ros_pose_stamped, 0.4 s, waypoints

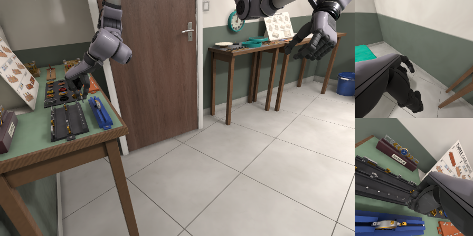R 253 -492 928, -16 -10 -98, -19 -97 13, 0, tips 15 36 125, 21 51 126, 5 44 72, -11 40 64, -27 38 58. L 608 107 1056, -28 -57 -77, -93 36 7, 32, tips 15 -14 109, 24 -79 111, 5 -43 74, -11 -40 66, -27 -38 59. Base. Camera 1064 -370 1197, -85 26 -47, 32 94 -6
right_pose: {position: {x: 0.2534, y: -0.4919, z: 0.9281}, orientation: {x: 0.990, y: -0.102, z: -0.073, w: 0.058}}
right_gripper: {position: 0.0000}
right_thumb: {thumb_x: 0.0146, thumb_y: 0.0357, thumb_z: 0.1247}
right_index: {index_x: 0.0207, index_y: 0.0512, index_z: 0.1258}
right_middle: {middle_x: 0.0050, middle_y: 0.0435, middle_z: 0.0720}
right_ring: {ring_x: -0.0113, ring_y: 0.0401, ring_z: 0.0638}
right_little: {little_x: -0.0271, little_y: 0.0375, little_z: 0.0578}
left_pose: {position: {x: 0.6077, y: 0.1067, z: 1.0562}, orientation: {x: 0.544, y: -0.768, z: 0.162, w: 0.296}}
left_gripper: {position: 0.0320}
left_thumb: {thumb_x: 0.0152, thumb_y: -0.0139, thumb_z: 0.1094}
left_index: {index_x: 0.0238, index_y: -0.0786, index_z: 0.1106}
left_middle: {middle_x: 0.0050, middle_y: -0.0433, middle_z: 0.0742}
left_ring: {ring_x: -0.0113, ring_y: -0.0398, ring_z: 0.0659}
left_little: {little_x: -0.0271, little_y: -0.0380, little_z: 0.0592}
base: {forward: 0.0000, left: 0.0000, turn_left: 0.000}

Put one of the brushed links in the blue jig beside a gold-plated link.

right_pose: {position: {x: 0.2286, y: -0.4506, z: 0.9202}, orientation: {x: 0.990, y: -0.103, z: -0.074, w: 0.057}}
right_thumb: {thumb_x: 0.0152, thumb_y: 0.0399, thumb_z: 0.1241}
right_index: {index_x: 0.0208, index_y: 0.0526, index_z: 0.1249}
right_middle: {middle_x: 0.0050, middle_y: 0.0435, middle_z: 0.0719}
right_ring: {ring_x: -0.0113, ring_y: 0.0401, ring_z: 0.0637}
right_little: {little_x: -0.0270, little_y: 0.0375, little_z: 0.0578}
left_pose: {position: {x: 0.6075, y: 0.1065, z: 1.0562}, orientation: {x: 0.544, y: -0.768, z: 0.162, w: 0.296}}
left_gripper: {position: 0.0324}
left_thumb: {thumb_x: 0.0153, thumb_y: -0.0138, thumb_z: 0.1094}
left_index: {index_x: 0.0234, index_y: -0.0788, index_z: 0.1104}
left_middle: {middle_x: 0.0050, middle_y: -0.0433, middle_z: 0.0743}
left_ring: {ring_x: -0.0113, ring_y: -0.0398, ring_z: 0.0660}
left_little: {little_x: -0.0272, little_y: -0.0379, little_z: 0.0593}
base: {forward: 0.0000, left: -0.0001, turn_left: 0.000}
